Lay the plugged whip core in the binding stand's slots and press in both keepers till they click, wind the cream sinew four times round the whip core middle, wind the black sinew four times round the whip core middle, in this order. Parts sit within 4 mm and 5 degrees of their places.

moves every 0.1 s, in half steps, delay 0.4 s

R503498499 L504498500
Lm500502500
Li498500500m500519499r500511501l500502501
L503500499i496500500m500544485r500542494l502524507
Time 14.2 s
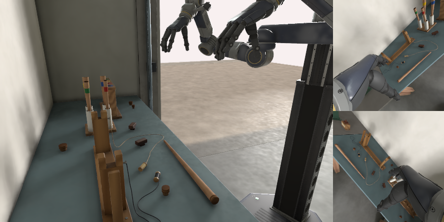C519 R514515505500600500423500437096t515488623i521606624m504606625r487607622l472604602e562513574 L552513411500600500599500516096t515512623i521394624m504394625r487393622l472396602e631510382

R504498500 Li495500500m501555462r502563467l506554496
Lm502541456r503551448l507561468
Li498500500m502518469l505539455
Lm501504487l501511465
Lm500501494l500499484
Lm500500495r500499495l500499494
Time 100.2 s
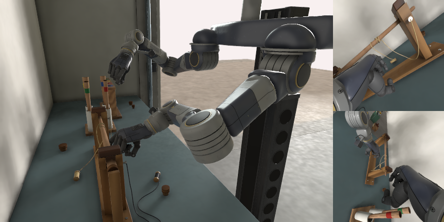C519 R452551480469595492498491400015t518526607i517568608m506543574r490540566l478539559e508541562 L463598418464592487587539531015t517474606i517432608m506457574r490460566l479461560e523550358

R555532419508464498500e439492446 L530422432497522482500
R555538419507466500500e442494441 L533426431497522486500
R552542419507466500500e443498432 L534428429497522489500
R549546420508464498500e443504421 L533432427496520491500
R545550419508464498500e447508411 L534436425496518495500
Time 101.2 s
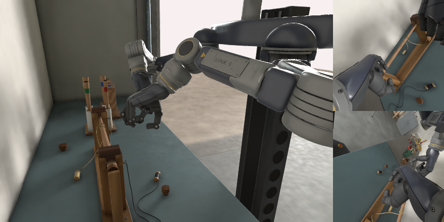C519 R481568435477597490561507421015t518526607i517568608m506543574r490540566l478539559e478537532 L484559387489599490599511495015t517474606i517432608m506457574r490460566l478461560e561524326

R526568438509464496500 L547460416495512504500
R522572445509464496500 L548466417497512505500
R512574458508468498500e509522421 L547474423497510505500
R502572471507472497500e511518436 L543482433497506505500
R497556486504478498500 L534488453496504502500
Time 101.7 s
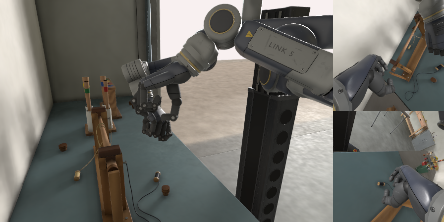C519 R491585415483598492584511447015t518526607i517568608m506543574r490540566l478539559e470541505 L495544364486598489597512481015t517474606i517432608m506457574r490460566l478461560e588526324

R492536498503486499500 L522492471497502501500
R493516503 L510496487
R498504503500498500500
L501500503500500500500
hold
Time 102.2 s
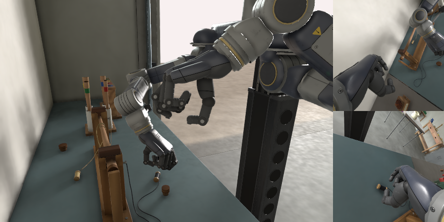C519 R494604404488599496596511474015t518526607i517568608m506543574r490540566l478539559e473547486 L507538344481597488595516473015t517474606i517432608m506457574r490460566l478461560e603535328

hold
hold
R501498503 L501498505
R500498504 L500498507
hold
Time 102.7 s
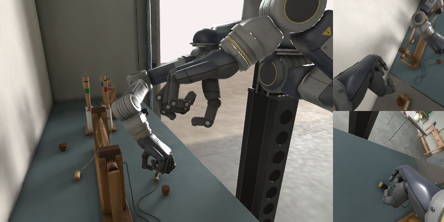C519 R493606404488599496597511477015t518526607i517568608m506543574r490540566l478539559e473548485 L508538342480597487595516473015t517474606i517432608m506457574r490460566l478461560e604536329

R501498503
L502498504
hold
R502504501t500505500i501495500
R502518501
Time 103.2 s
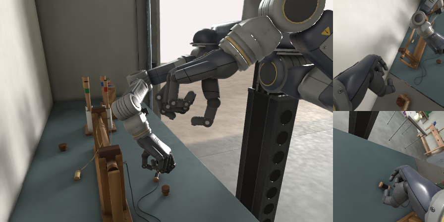C519 R493606405488599496597511477015t518526607i517568608m506543574r490540566l478539559e473548485 L508538342480597487595516473015t517474606i517432608m506457574r490460566l478461560e604536329

R501528503500498500500i500495500
R501532503t500502500i500495500
R502526501i500495500
R502512501t500502500i501495500
R501504503t500503500i501495500
Rt500504500i501495500
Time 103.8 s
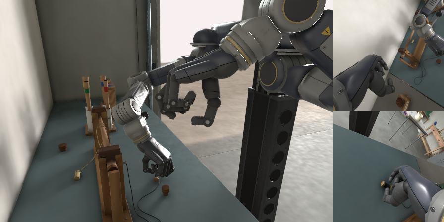C519 R493610404488599496597511478008t518530607i518563608m506543574r490540566l478539559e474550484 L508538342480597487595516473015t517474606i517432608m506457574r490460566l478461560e604536329

Rt500502499i500498499
Rt501506496i501494496m500500497r500500497l501500498
Rt501510494i502490494
Rt501510495m500500497r500500497l501501497
Ri501491496m500500497r500500497
R501496503498502499500m500500497l501501498
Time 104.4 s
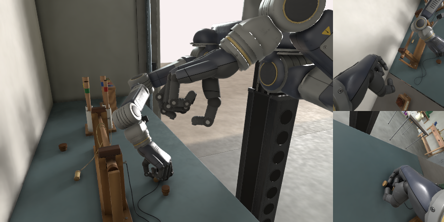C519 R493613404488599496597511478003t517532607i519558608m506543574r490540566l478539559e475552484 L508538342480597487595516473015t517474606i517432608m506457574r490460566l478461560e604536329

R501488503498510496500m500500497r500500497l500500498
R501478503498522492500e495496520
R501470503496530491500m500500497r500501497l500500498
R501468503495534490500
R500470504494536491500m500500497r500501498l500501498
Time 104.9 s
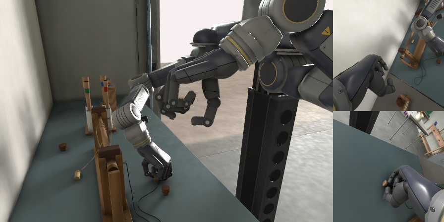C519 R493613404488599496597511477001t518534606i518557608m506543569r490540561l479540556e474552485 L508538342480597487595516473015t517474606i517432608m506457574r490460566l478461560e604536329

R500474504493538493500
R500478504494538494500m500501498r500501498l500501498
R500482504494536494500e502502539
R500486504493536496500
R499488506495538497500m500501499r499502499l500501500
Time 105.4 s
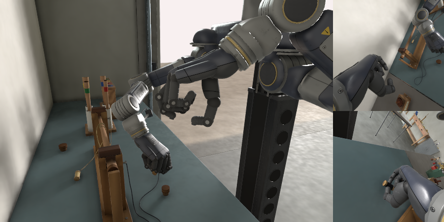C519 R493606405495600494587502452001t518534606i518557608m506544565r490541558l479540553e474553493 L508538342480597487595516473015t517474606i517432608m506457574r490460566l478461560e604536329

R500490507495538497500
R500494507494536499500
R500496507496536500500
R499496506496538500500e505498526
R499498506496538500500
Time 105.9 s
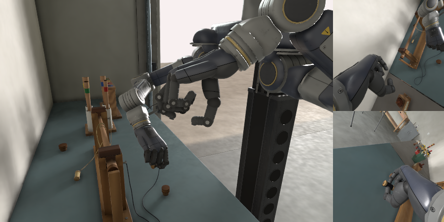C519 R492602405497599490565495424002t518534606i518557608m506545563r490542556l478542551e475554505 L508538342480597487595516473015t517474606i517432608m506457574r490460566l478461560e604536329

R498498508496538500500
R498498508496538500500
R497498505496538500500
R494500506494538499500
R492500505493538500500
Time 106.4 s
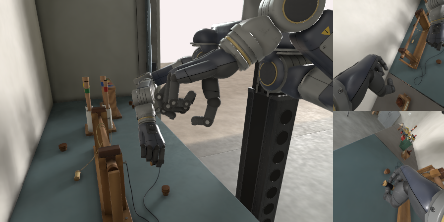C519 R492601406494599488534490406002t518534606i518557608m506545563r490543556l478542551e477555513 L508538342480597487595516473015t517474606i517432608m506457574r490460566l478461560e604536329

R492500505493538500500
R492498505493538500500
R490498505493538500500
R489500503492536502500e533540492
R489500503492536502500
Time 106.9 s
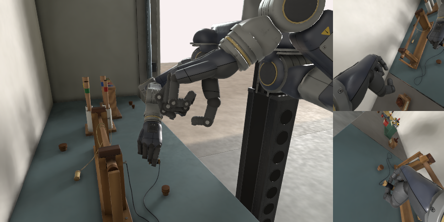C519 R490601407489598485498485401002t518534606i518557608m506545563r490543556l478542551e483564517 L508538342480597487595516473015t517474606i517432608m506457574r490460566l478461560e604536329

R489500503492536502500
R486500503491536504500
R486502503491536504500
R485502502491538504500
R481500500490538505500e532528475
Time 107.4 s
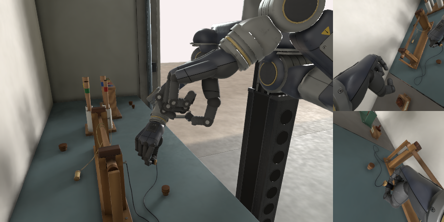C519 R487601408484597483464478409002t518534606i518557608m506545563r490543556l478542551e493576516 L508538342480597487595516473015t517474606i517432608m506457574r490460566l478461560e604536329

R478500498489536507500
R472502497490536508500
R466502494490534508500
R455502489489532510500
R441504485490532513500e485496463
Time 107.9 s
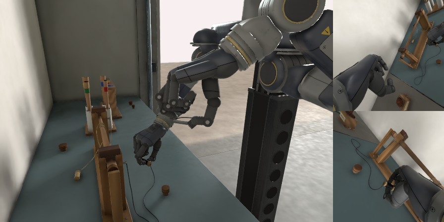C519 R482601408475595481436469430002t518534606i518557608m506545563r490543556l478542551e504586510 L508538342480597487595516473015t517474606i517432608m506457574r490460566l478461560e604536329

R425504477492526514500e471486463
R410504471492514514500e465478469
R402504466493506515500e460474473
R400504464493502515500e458472472
R404506465494502510500e462470470
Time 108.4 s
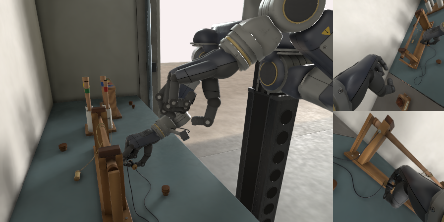C519 R470602405461590483421457457002t518534606i518557608m506545563r490543556l478542551e506589501 L508538342480597487595516473015t517474606i517432608m506457574r490460566l478461560e604536329

R413508470497500505500e466468467
R429512475500500500500e471470471
R448520485502500492500
R469526490505500484500
R484526495507500481500
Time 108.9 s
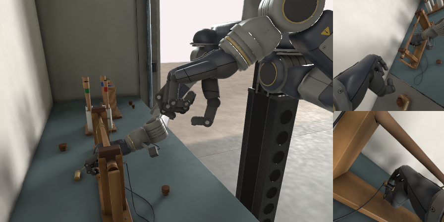C519 R443604395449584481423446466002t518534606i518557608m506545563r490543556l478542551e496582493 L508538342480597487595516473015t517474606i517432608m506457574r490460566l478461560e604536329

R496520500507500485500
R499510502
hold
hold
R501500503
